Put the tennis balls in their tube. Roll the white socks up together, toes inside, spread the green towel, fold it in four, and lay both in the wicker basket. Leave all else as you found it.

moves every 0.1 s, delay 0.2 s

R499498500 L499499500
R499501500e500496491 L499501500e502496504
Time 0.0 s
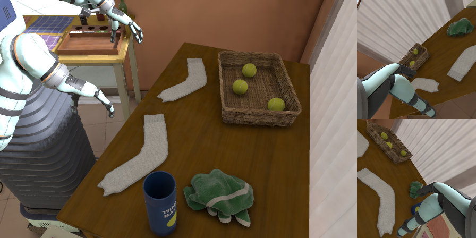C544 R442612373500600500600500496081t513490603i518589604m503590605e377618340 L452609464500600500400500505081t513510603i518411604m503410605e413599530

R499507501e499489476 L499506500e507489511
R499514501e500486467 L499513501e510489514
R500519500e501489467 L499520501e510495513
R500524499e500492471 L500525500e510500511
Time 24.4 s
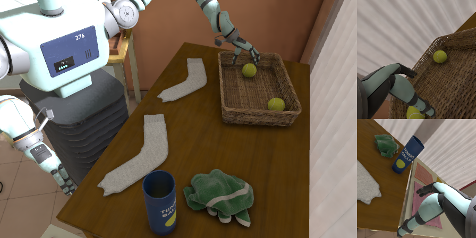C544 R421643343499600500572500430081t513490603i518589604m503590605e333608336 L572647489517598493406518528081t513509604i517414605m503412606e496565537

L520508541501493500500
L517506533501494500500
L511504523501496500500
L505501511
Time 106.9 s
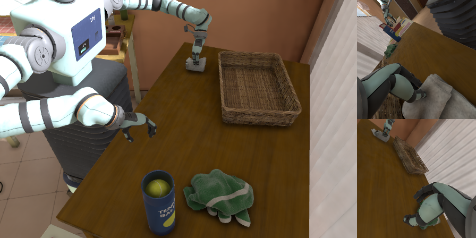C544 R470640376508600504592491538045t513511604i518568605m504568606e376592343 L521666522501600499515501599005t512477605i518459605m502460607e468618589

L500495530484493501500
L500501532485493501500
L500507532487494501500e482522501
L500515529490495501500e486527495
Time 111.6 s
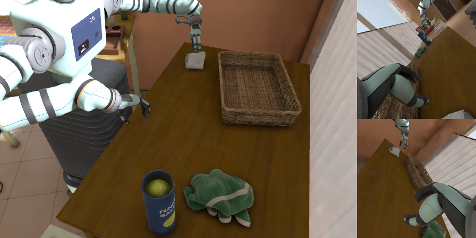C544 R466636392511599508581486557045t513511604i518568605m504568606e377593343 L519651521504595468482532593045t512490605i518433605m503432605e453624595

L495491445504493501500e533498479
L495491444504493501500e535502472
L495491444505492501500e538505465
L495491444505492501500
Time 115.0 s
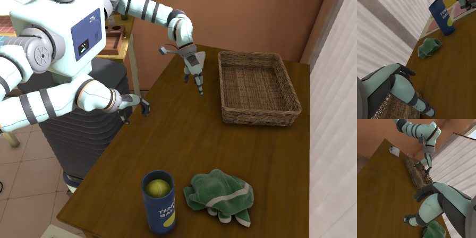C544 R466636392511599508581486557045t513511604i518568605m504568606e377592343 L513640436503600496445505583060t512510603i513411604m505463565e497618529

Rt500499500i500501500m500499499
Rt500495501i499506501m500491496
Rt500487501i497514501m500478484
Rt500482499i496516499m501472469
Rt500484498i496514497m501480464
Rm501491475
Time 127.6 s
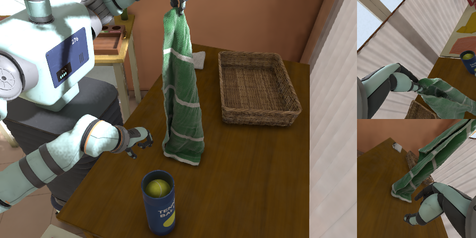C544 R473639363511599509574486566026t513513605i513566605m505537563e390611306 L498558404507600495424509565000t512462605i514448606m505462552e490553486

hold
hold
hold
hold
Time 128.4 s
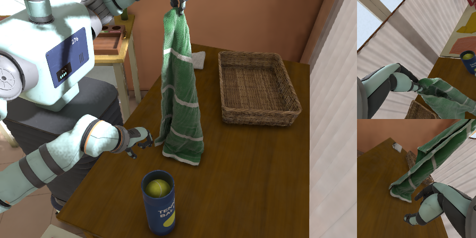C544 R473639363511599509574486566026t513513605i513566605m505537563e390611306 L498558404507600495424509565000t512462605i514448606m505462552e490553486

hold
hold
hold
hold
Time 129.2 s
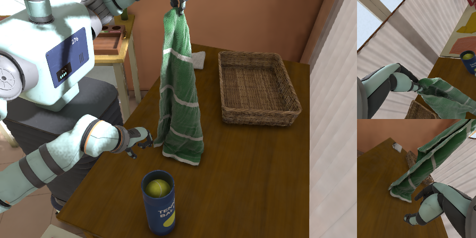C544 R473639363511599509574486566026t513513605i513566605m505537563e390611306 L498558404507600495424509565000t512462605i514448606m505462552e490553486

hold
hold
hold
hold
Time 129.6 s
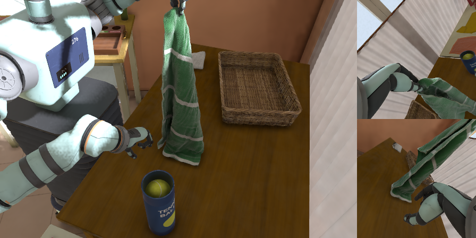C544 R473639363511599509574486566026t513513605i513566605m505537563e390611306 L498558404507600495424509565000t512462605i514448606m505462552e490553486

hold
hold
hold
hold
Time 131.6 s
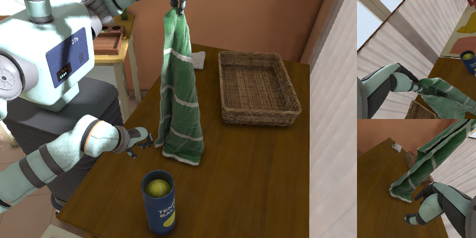C544 R473640363510599511575485564025t513514605i513565605m505537563e390611306 L498558404507600495424509565000t512462605i514448606m505462552e490553486

R501512511511513504500t500507499i500493499m500500499
R501512511512513505500t500502500i500498500m500500501
R501512511512514505500t500507499i500494499m500500499
R501511511511514505500t500498500i500502500m500500501
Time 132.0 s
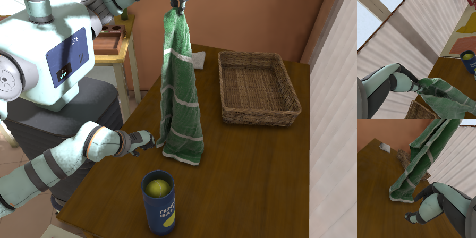C544 R474645367507597524586482548018t513518604i513561605m505537562e389616307 L498558404507600495424509565000t512462605i514448606m505462552e490553486

R501512511511513505500
R501512511512513505500
R501512510512514504500
R500512510511514504500e495525512
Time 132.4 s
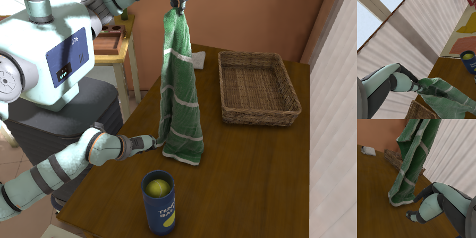C544 R475651372505592540595483526016t513520604i513559605m505537562e388623309 L498558404507600495424509565000t512462605i514448606m505462552e490553486

R500512511511513505500
R500512511511513505500
R501512511512513505500
R501513513512513505500
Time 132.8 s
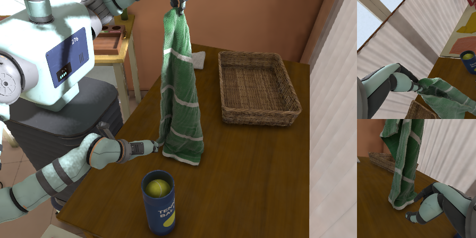C544 R475656377509584554599488503018t513518604i513560605m505537562e386633314 L498558404507600495424509565000t512462605i514448606m505462552e490553486

R502514517510513504500
R503513520509511504500
R504511523506507503500
R504508524502503501500
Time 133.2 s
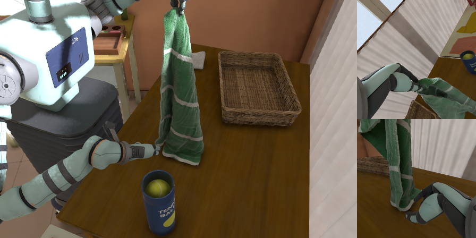C544 R476662383515574566598497481018t513518604i513561605m505537562e383644321 L498558404507600495424509565000t512462605i514448606m505462552e490553486

R504506522
R504505519
R502502512
hold
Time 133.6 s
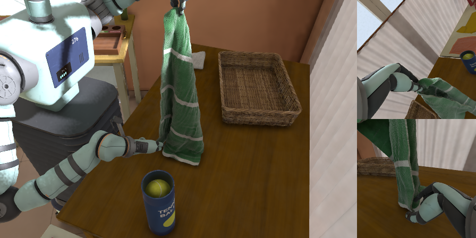C544 R479667393518570569597500475018t513518604i513561605m505537562e386653330 L498558405507600495424509565000t512462605i514448606m505462552e490553486

R499498501
hold
Rt500502500i500499500
R500499502t500504500i500497500
R500499503t500504500
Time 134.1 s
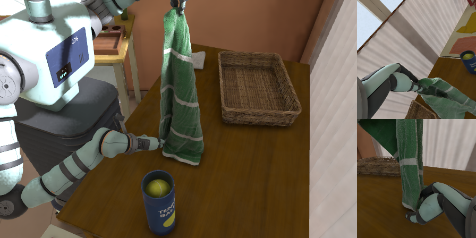C544 R479668395518571569597500475018t513518604i513560605m505537562e387655333 L498558405507600495424509565000t512462605i514448606m505462552e490553486

Rt500504500i500497500
Rt499503500i499497500
Rt499503500i499497500
Rt500503500i500497500
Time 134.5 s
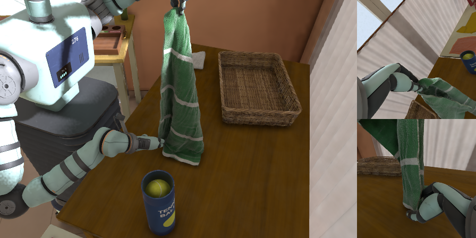C544 R480668396517571569597500475012t513523604i513557605m505537562e388655333 L498558405507600494424509565000t512462605i514448606m505462552e490553486

Rt500503500i500496500
Rt500503500
Rt500503500i500496500
Rt500503500i500496500
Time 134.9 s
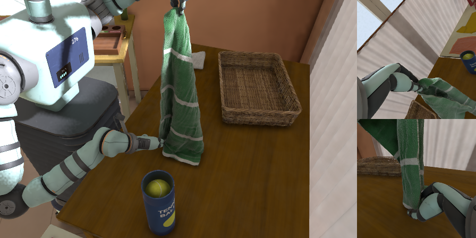C544 R480668396518571569597500475007t513526604i513554605m505537562e388655333 L498558405507600494424509565000t512462605i514448606m505462552e490553486

Rt500503500i500496500
Rt500503500i500496500
Rt500504500i500496500
Ri501496500
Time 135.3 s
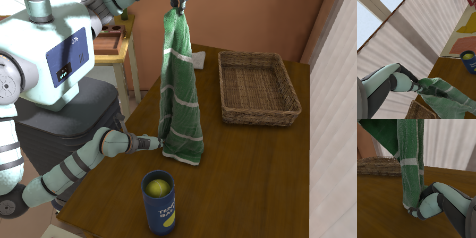C544 R480668396518571569597500475001t513529604i513549605m505537562e388655333 L498558405507600494424509565000t512462605i514448606m505462552e490553486

Rt500504500i501495500
Rt500505500i501495500
Rt500506500i501494499
Rt500508499i501493498
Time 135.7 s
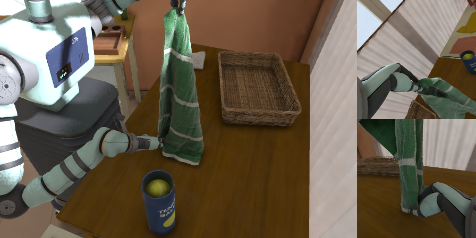C544 R480668396518571569597500475000t513531605i514547606m505537562e388655333 L498558405507600494424509565000t512462605i514448606m505462552e490553486

Rt500507498
Rt501512496i502487496m500500499
Rt501516494i502482493m500500497
Rt501519493i503480492
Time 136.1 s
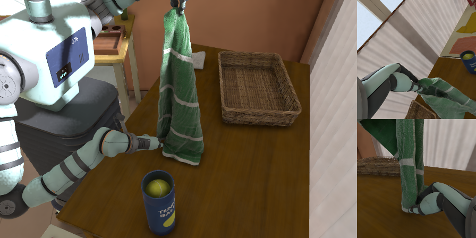C544 R480668396518571569597500475000t513532606i514547607m505537562e388655333 L498558405507600494424509565000t512462605i514448606m505462552e490553486

Rt500519493m500500497
Ri497482492m500500497
hold
Rm500500497
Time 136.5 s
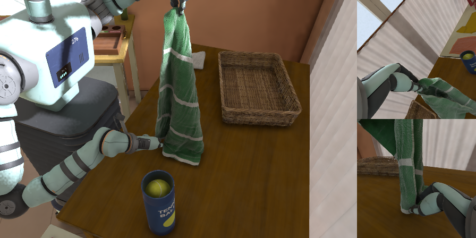C544 R480668396518571569597500475000t511532605i515546606m505537559e388655333 L498558405507600494424509565000t512462605i514448606m505462552e490553486

hold
Rm500500498
Rm500500498
Rm500500498
hold
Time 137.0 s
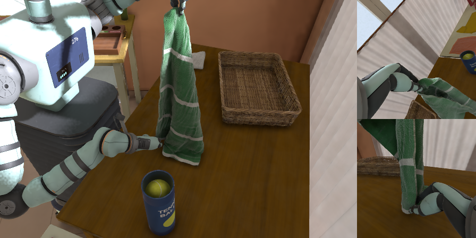C544 R480668396517571569597500475000t511532605i515546606m505537555e388655333 L498558405507600494424509565000t512462605i514448606m505462552e490553486

Rm500501498
hold
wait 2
R499489494497500498500 L503504512498500498500
R499478487493499495500 L507509524496501497500
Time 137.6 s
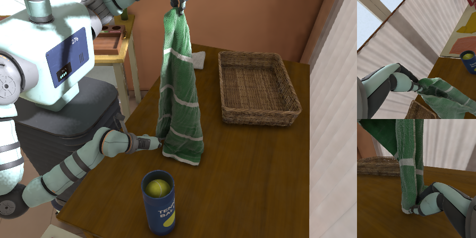C544 R480668396517571569597500475000t511532605i515546606m505538552e388655333 L498558405507600494424509565000t512462605i514448606m505462552e490553486

R498467481489498492500 L512515537495502495500e511529539
R498459476487498491500 L516519546494503494500
R498457473486497490500 L517521549493503494500i502517494
R497455472485497490500 L517522549493503493500
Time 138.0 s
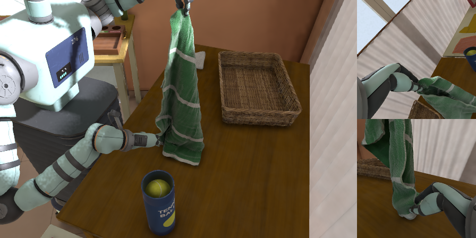C544 R479658389523577560597489477000t511533605i515546606m505538552e388651328 L502564416513598488427517566000t512462605i514448606m505462552e493560497

R497454472485497489500 L515523546494503493500e490543553
R498453472485497489500 L515524544494503493500e484545551
R499452473485497490500 L514524540493504493500e479545546
R499452475485498490500 L513525535493503493500
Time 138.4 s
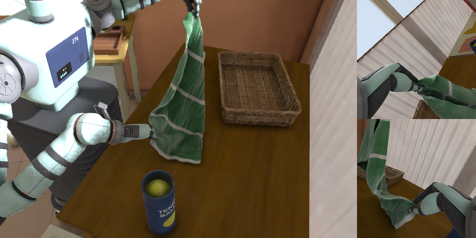C544 R479638375533584543594469486000t512533605i515546607m505538552e388636316 L510574436522595476433532566000t512462605i513448606m505462552e492578521

R500451475485498489500 L511525530494503494500
R500451476486497490500 L509526526494503494500
R501450477486497490500e494467490 L508526523494503493500
R501452478487498490500e495472494 L507526521494502494500
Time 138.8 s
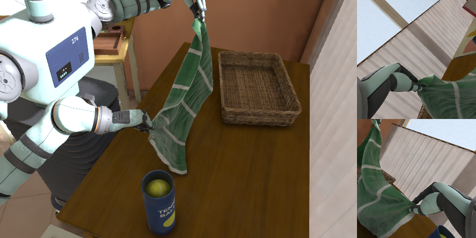C544 R479617363545586525589454499000t512533605i515547607m505538552e386619308 L516585450530589465440546566000t512462605i513448606m505462552e481596540

R500460481489498492500e494476496 L506522518495502495500
R500471486492499494500 L504515513497501496500
R500484493496500496500 L502507506
L500502502500500500500
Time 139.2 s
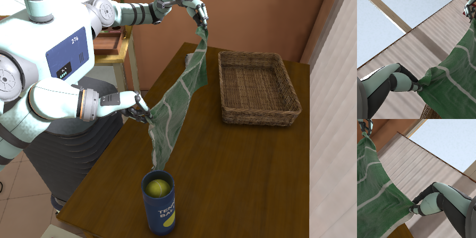C544 R480599354555583511582444511000t512533605i515547607m505538552e383605304 L520595458536582456447557563000t512461605i513447606m505462552e471617545

L499499500
hold
hold
hold
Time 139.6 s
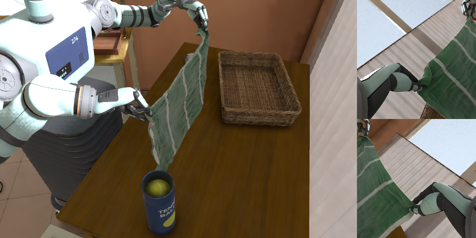C544 R481596353557582509581442512000t512533605i515547607m505538552e383603304 L520597459536582456448557563000t512461605i513447606m505462552e469621545

R498498500
hold
L498498500
hold
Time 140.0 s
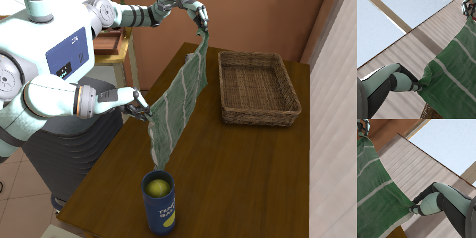C544 R480596353557582509581442512000t512533605i515547607m505538552e383603304 L520597459536582456448557563000t512461605i513447606m505462552e469620545

hold
hold
hold
hold
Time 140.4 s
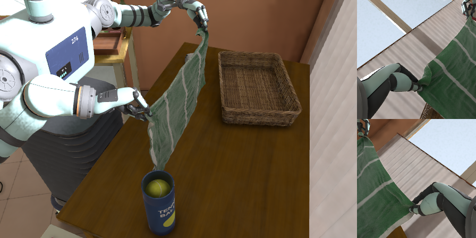C544 R480596353557582509581442512000t512533605i515547607m505538552e382603304 L520597459536582456448557563000t512461605i513447606m505462552e469620545

hold
hold
B496501500
B485504500
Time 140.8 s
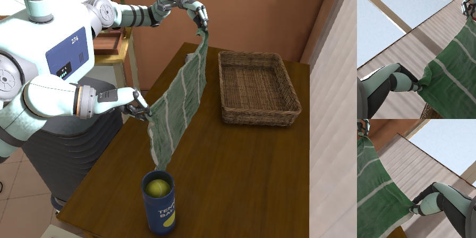C544 R480596353557582509581442512000t512533605i515547607m505538552e382603304 L520597459536582456448557563000t512461605i513447606m505462552e469620545

L497497502 B470508500
L493495505499500499500 B457512500
B450514500
R496496504499500500500 B450514501
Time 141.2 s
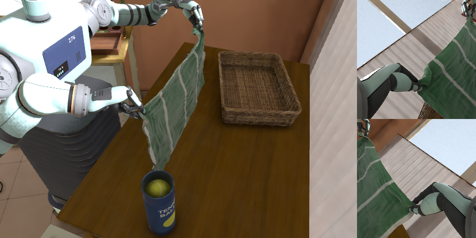C544 R474597357557582510581443512000t512533605i515547607m505538552e377603308 L514597463536582456447557563000t512461605i513447606m505462552e463620550

B456512501
B468509500
B483505500
R504502495 L505501495
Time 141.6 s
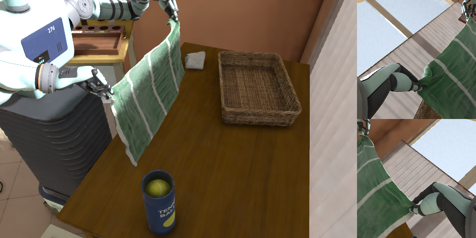C544 R454596372557582509581442513000t512533605i515547607m505538552e360603321 L494596478537581455448558563000t512461605i513447606m505462552e446620562

hold
hold
L497497501
hold
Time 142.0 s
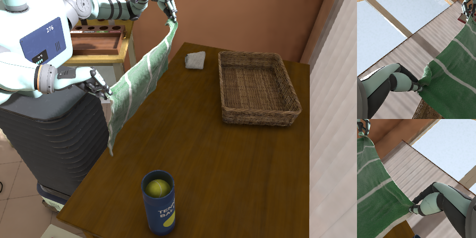C544 R455597372556582509581443513000t512533605i515547607m505538552e356603324 L494597478536582456447557563000t512461605i513447606m505462552e442621565

hold
hold
hold
hold
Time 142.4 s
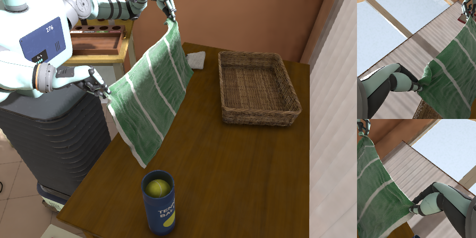C544 R453596373557582509581443513000t512533605i515547607m505538552e356603323 L493596479537582455448558563000t512461605i513447606m505462552e442621565

hold
hold
hold
hold
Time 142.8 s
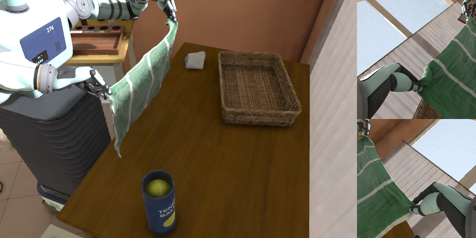C544 R454596372557582509581443513000t512533605i515547607m505538552e356603323 L493597479536582455448557563000t512461605i513447606m505462552e442621565

hold
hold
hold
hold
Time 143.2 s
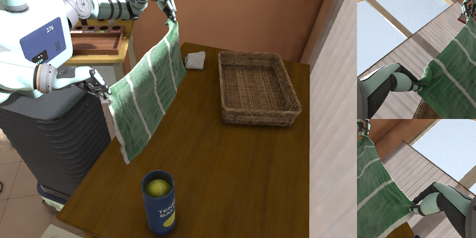C544 R454596372557582509581443513000t512533605i515547607m505538552e356603323 L493597479536582455448558563000t512461605i513447606m505462552e442621565

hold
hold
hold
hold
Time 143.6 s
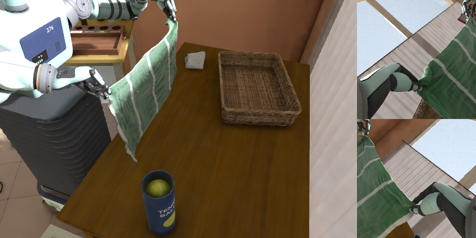C544 R454596373557582509581443513000t512533605i515547607m505538552e356603323 L493597479536582455448558563000t512461605i513447606m505462552e442621565

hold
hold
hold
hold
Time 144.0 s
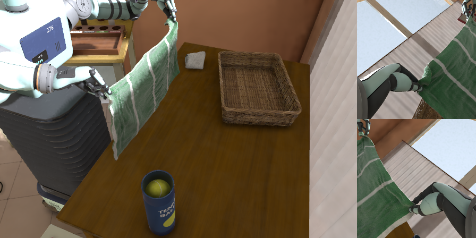C544 R454596372557582509581443513000t512533605i515547607m505538552e356603323 L493597479536582455448558563000t512461605i513447606m505462552e442621565

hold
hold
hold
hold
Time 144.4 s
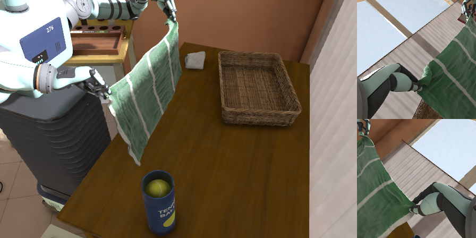C544 R454596372557582509581443513000t512533605i515547607m505538552e356603323 L493597479536582455448558563000t512461605i513447606m505462552e442621565

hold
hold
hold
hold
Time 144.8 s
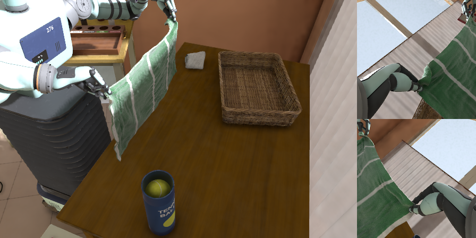C544 R454596372557582509581443513000t512533605i515547607m505538552e356603323 L493597479536582455448558563000t512461605i513447606m505462552e442621565

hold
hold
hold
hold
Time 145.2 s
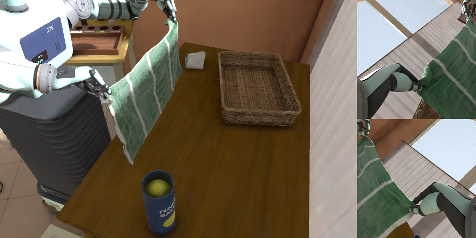C544 R454596372557582509581443513000t512533605i515547607m505538552e356603323 L493597479536582455448558563000t512461605i513447606m505462552e442621565

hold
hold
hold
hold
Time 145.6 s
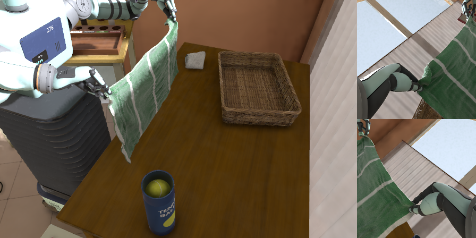C544 R454596372557582509581443513000t512533605i515547607m505538552e356603323 L493597479536582455448558563000t512461605i513447606m505462552e442621565

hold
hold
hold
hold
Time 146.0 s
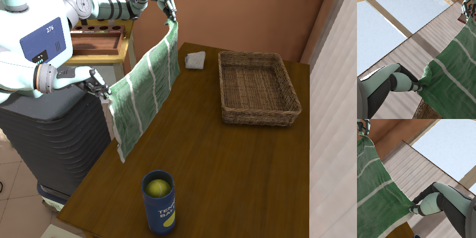C544 R454596372557582509581443513000t512533605i515547607m505538552e356603323 L493597479536582455448558563000t512461605i513447606m505462552e442621565

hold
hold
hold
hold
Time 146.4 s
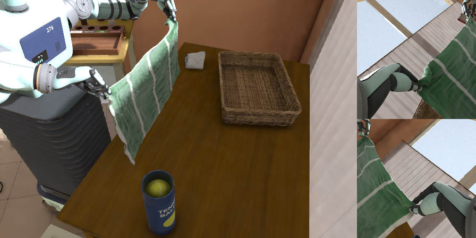C544 R454596372557582509581443513000t512533605i515547607m505538552e356603323 L493597479536582455448558563000t512461605i513447606m505462552e442621565

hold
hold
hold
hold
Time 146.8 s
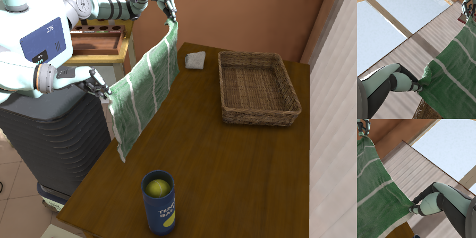C544 R454596372557582509581443513000t512533605i515547607m505538552e356603323 L493597479536582455448558563000t512461605i513447606m505462552e442621565

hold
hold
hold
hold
